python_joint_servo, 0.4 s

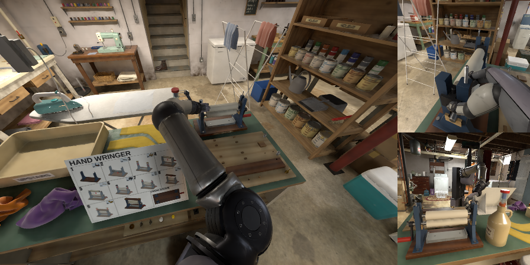R joints 109 16 -50 71 -29 -18 154, 471 -653 193, 53 -51 -68, -70 -72 -1, 27, tips 13 19 105, 21 59 105, 4 59 105, -8 36 47. Torso joints 828. Base. Head -56 46. Camera 97 -70 683, 39 -58 -72, -83 -56 0
arm.servo_j([1.903, 0.280, -0.870, 1.236, -0.514, -0.314, 2.692])
arm.gripper.move(0.027)
arm.move_thumb(0.013, 0.019, 0.105)
arm.move_index(0.021, 0.059, 0.105)
arm.move_middle(0.004, 0.059, 0.105)
arm.move_ring(-0.008, 0.036, 0.047)
torso.move(0.828)
base.move(0.000, 0.000, 0.000)
head.move(-0.973, 0.797)

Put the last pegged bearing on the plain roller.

arm.servo_j([1.896, 0.280, -0.873, 1.233, -0.502, -0.312, 2.686])
arm.gripper.move(0.032)
arm.move_thumb(0.013, 0.016, 0.105)
arm.move_index(0.020, 0.063, 0.105)
arm.move_middle(0.005, 0.062, 0.105)
